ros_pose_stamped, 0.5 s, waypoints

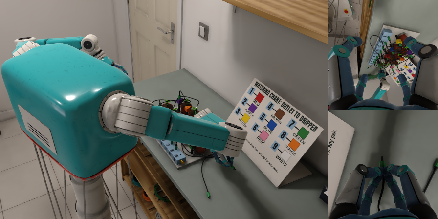R 431 -389 79, 0 -66 -75, -49 66 -57, 0, tips 0 -6 119, 5 0 118, 0 8 121, -10 0 121. L 395 255 237, 22 -49 -84, 74 65 -18, 99, tips 0 56 123, 56 0 123, 0 -56 123, -56 0 124. Base. Camera -406 -787 1003, 60 54 -59, 67 -74 0
right_pose: {position: {x: 0.4312, y: -0.3891, z: 0.0790}, orientation: {x: 0.236, y: -0.906, z: 0.340, w: 0.088}}
right_gripper: {position: 0.0004}
right_thumb: {thumb_x: 0.0000, thumb_y: -0.0056, thumb_z: 0.1186}
right_index: {index_x: 0.0051, index_y: 0.0000, index_z: 0.1179}
right_middle: {middle_x: 0.0000, middle_y: 0.0082, middle_z: 0.1210}
right_ring: {ring_x: -0.0098, ring_y: 0.0000, ring_z: 0.1207}
left_pose: {position: {x: 0.3953, y: 0.2545, z: 0.2375}, orientation: {x: 0.374, y: 0.884, z: -0.190, w: 0.207}}
left_gripper: {position: 0.0991}
left_thumb: {thumb_x: 0.0000, thumb_y: 0.0564, thumb_z: 0.1233}
left_index: {index_x: 0.0560, index_y: 0.0000, index_z: 0.1235}
left_middle: {middle_x: 0.0000, middle_y: -0.0561, middle_z: 0.1234}
left_ring: {ring_x: -0.0561, ring_y: 0.0000, ring_z: 0.1236}
base: {forward: 0.0000, left: 0.0000, turn_left: 0.000}

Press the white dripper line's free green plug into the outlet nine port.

right_pose: {position: {x: 0.3804, y: -0.3318, z: 0.1124}, orientation: {x: -0.035, y: -0.943, z: 0.263, w: -0.201}}
right_gripper: {position: 0.0000}
right_thumb: {thumb_x: 0.0000, thumb_y: 0.0058, thumb_z: 0.1107}
right_index: {index_x: -0.0137, index_y: 0.0000, index_z: 0.1044}
right_middle: {middle_x: 0.0000, middle_y: -0.0166, middle_z: 0.1017}
right_ring: {ring_x: 0.0148, ring_y: 0.0000, ring_z: 0.1032}
left_pose: {position: {x: 0.3950, y: 0.2543, z: 0.2379}, orientation: {x: 0.381, y: 0.881, z: -0.192, w: 0.205}}
left_gripper: {position: 0.0995}
left_thumb: {thumb_x: 0.0000, thumb_y: 0.0560, thumb_z: 0.1232}
left_index: {index_x: 0.0559, index_y: 0.0000, index_z: 0.1233}
left_middle: {middle_x: 0.0000, middle_y: -0.0560, middle_z: 0.1232}
left_ring: {ring_x: -0.0558, ring_y: 0.0000, ring_z: 0.1234}
base: {forward: -0.0008, left: 0.0000, turn_left: 0.000}
